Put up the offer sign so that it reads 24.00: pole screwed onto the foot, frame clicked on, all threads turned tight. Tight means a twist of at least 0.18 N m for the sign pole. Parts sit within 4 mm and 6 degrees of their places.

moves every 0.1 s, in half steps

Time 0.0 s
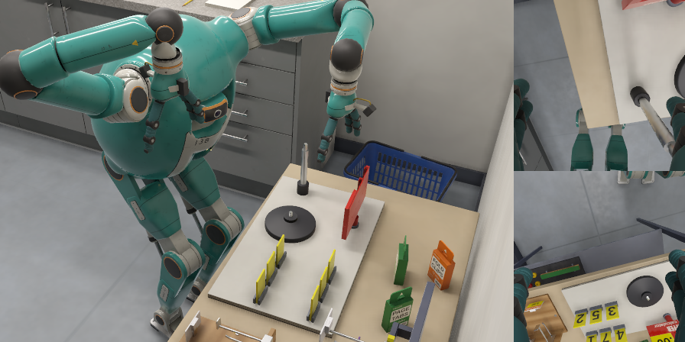C536 R459674530500600500561500579126t500425646i512574647m488574647e388638523 L554707562500600500439500421126t500575645i512426647m488426647e566653635

hold
B503497500
B510490500
B518482500
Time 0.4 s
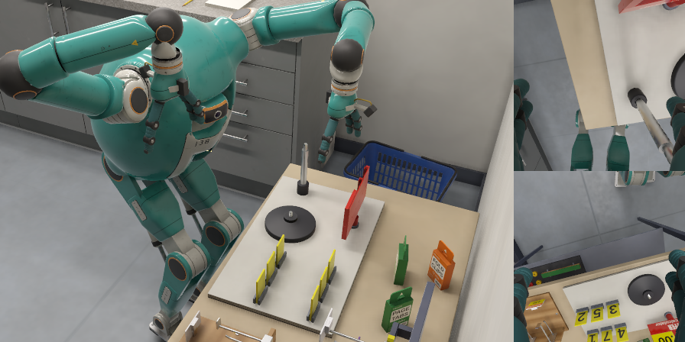C536 R459673527500600500561500579126t500425646i512574647m488574647e388638521 L554706559500600500439500421126t500575645i512426647m488426647e567653633

B525476500
B527473499
B525475499
B518482500
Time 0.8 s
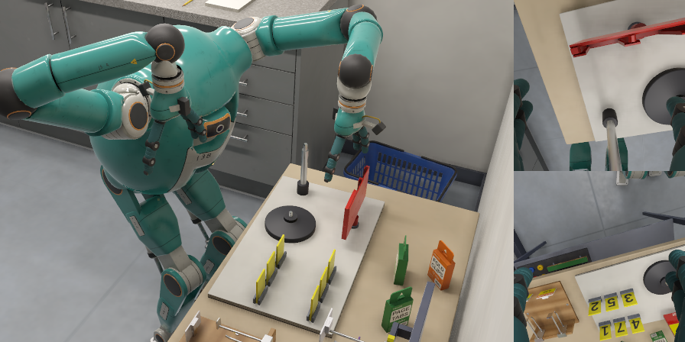C536 R461674512500600501561500579126t500425646i512574647m488574647e390638506 L556707544500600500438501421126t500575645i512426647m488426647e569653618

B509491500
hold
hold
hold
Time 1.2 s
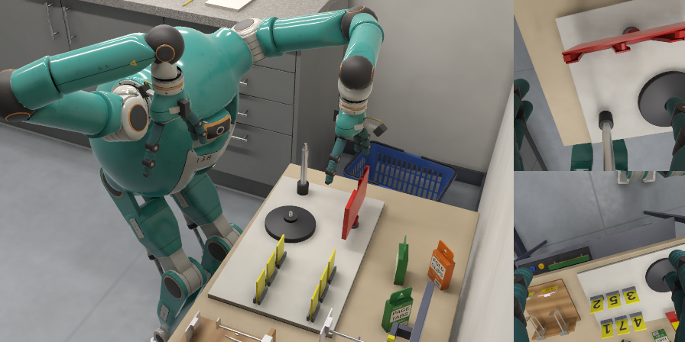C536 R461674509500600500561500579126t500425646i512574647m488574647e390638503 L556706541500600500438500421126t500575645i512426647m488426647e569653614

hold
hold
hold
hold
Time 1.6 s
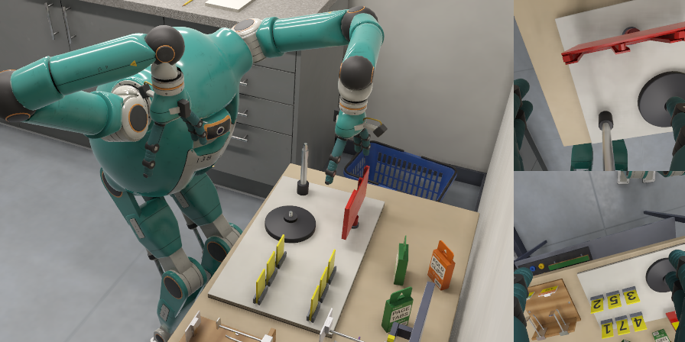C536 R461674509500600500561500579126t500425646i512574647m488574647e390638503 L556707541500600500438500421126t500575645i512426647m488426647e569653615

R499510488505494489500 L496498503500488500500t500494500i500506500m500506500
R499520475509488478500 L494496504500476500500t500488500i500512500m500512500
R500526469510484474500 L490496502500470500500t500488500i500512500m500512500
R502528468509482473500e535656423 L489496504499468502500t500490500i500511500m500511500
